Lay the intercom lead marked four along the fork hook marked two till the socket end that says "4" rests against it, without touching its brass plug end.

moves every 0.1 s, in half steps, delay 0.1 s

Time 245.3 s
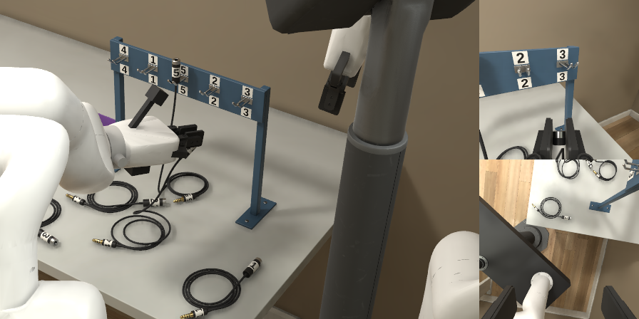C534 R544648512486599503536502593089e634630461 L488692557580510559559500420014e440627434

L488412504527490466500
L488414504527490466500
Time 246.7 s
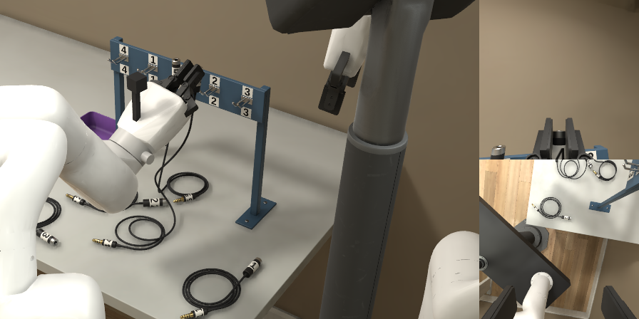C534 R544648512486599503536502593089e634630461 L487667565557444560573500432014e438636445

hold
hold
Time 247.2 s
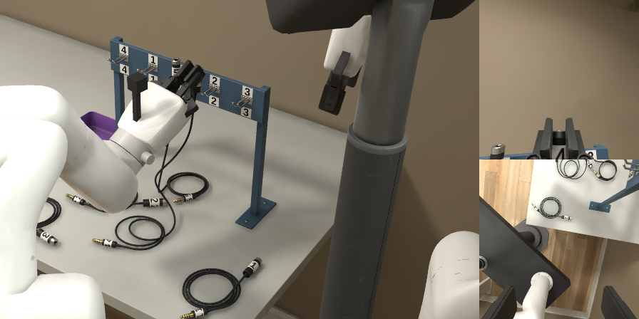C534 R544648512486599503536502593089e634630461 L487668565557445561573500432014e438636445

L518504530
L516500530
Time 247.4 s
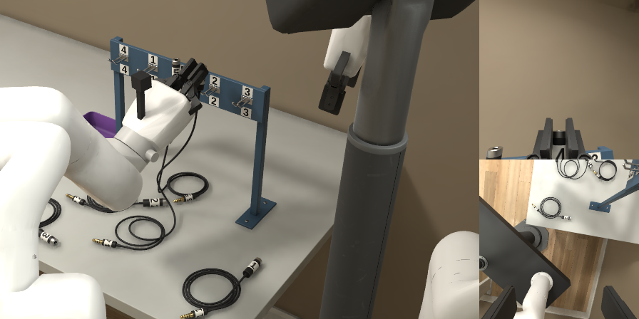C534 R544648512486599503536502593089e634630461 L490668569557443560573500431014e439639449

L516504528
L514510526
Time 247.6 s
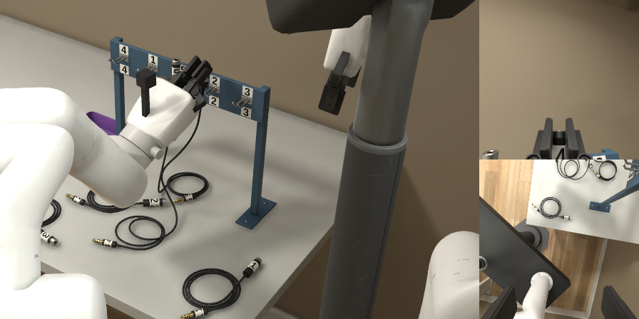C534 R544648512486599503536502593089e634630461 L491668571557443560573500431014e439640450

L514514520
L508518514
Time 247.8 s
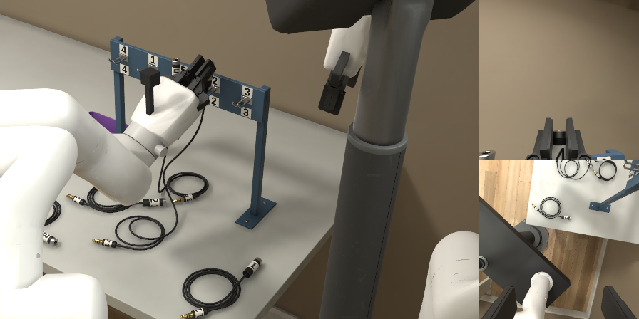C534 R544648512486599503536502593089e634630461 L493669574557443560573500431014e440643452

L504518508
L500514504
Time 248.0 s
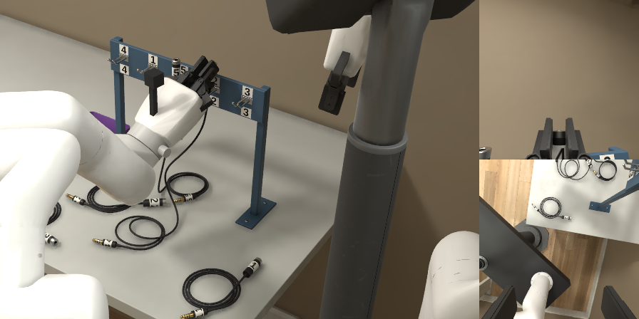C534 R544648512486599503536502593089e634630461 L494671575557443560573500431014e440644454

L500510502
L500508500
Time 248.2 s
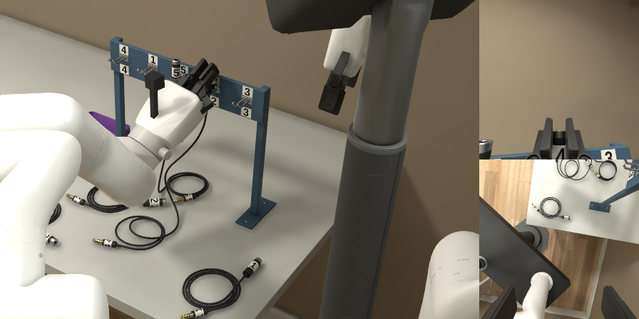C534 R544648512486599503536502593089e634630461 L494672576557443560573500431014e440645454

hold
hold
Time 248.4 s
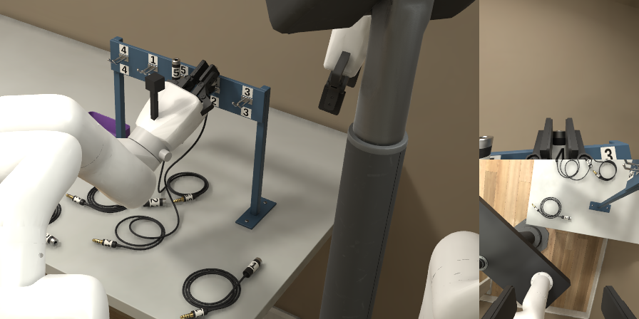C534 R544648512486599503536502593089e634630461 L494673576557443560573500431014e440645454

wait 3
L500504500
hold
hold
L498504500500500500519
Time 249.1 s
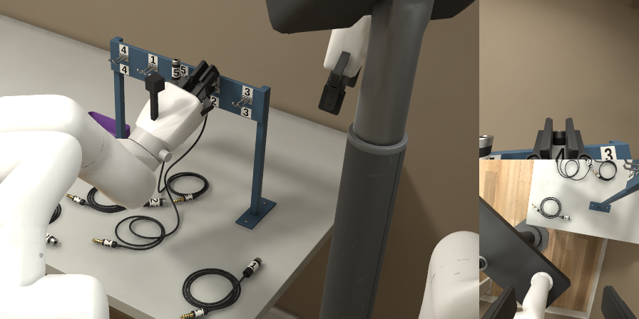C534 R544648512486599503536502593089e634630461 L494673576556443560573500431014e440645454

hold
hold
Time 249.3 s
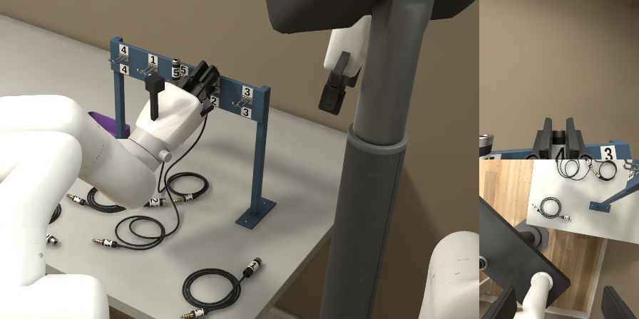C534 R544648512486599503536502593089e634630461 L494673576556443560573500431021e440645454

hold
L496494492
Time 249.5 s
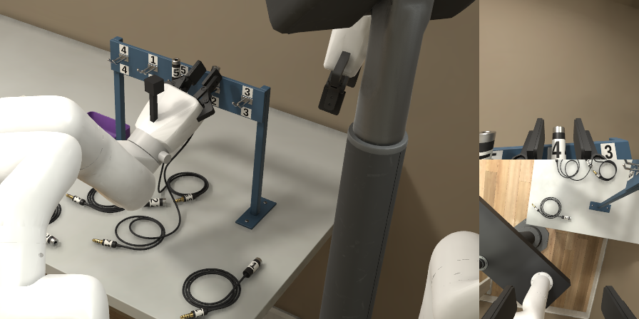C534 R544648512486599503536502593089e634630461 L493674576556443560573500431033e440646455

L486492480
L469486466496500504500
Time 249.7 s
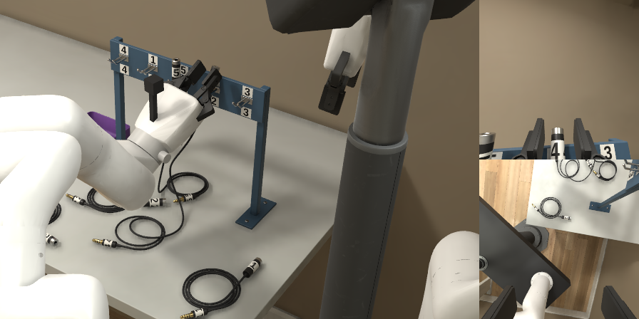C534 R544648512486599503536502593089e634630461 L493673575556443560573500431033e440645454

L459482455490500508500
L453482447486500514540
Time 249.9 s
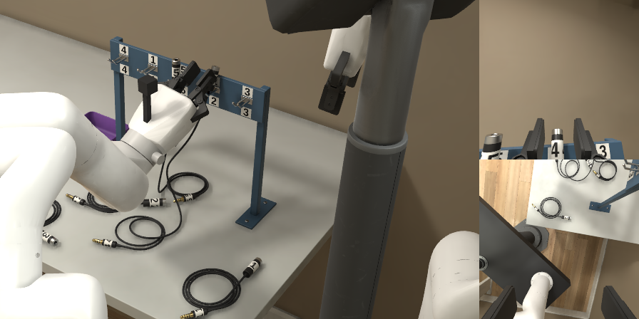C534 R544648512486599503536502593089e634630461 L488671570558446562573500432033e438639449

L455486445480500518540
L455490449478500520540
